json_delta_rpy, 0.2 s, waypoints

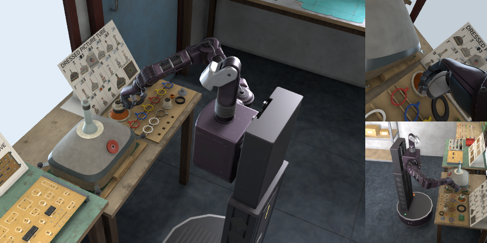R 562 -153 816, 0 0 -100, 94 34 0, 13, tips 13 25 104, 20 50 105, 5 51 105, -9 35 47, -18 35 43. Base. Camera -325 915 2067, 36 -62 -70, -85 -53 3

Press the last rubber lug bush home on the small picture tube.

{"arm": {"position": {"x": 51.0, "y": 34.4, "z": 6.0}, "rotation": {"roll": 0.0, "pitch": -0.5, "yaw": -1.5}, "grip": 0.00, "thumb": {"thumb_x": 0.5, "thumb_y": 11.8, "thumb_z": -3.6}, "index": {"index_x": -1.2, "index_y": -5.6, "index_z": -1.9}, "middle": {"middle_x": -0.3, "middle_y": -6.8, "middle_z": -2.8}, "ring": {"ring_x": 0.3, "ring_y": -0.3, "ring_z": 0.1}, "little": {"little_x": 0.5, "little_y": -0.4, "little_z": 0.0}}, "base": {"forward": 0.0, "left": 0.2, "turn_left": 0.0}}
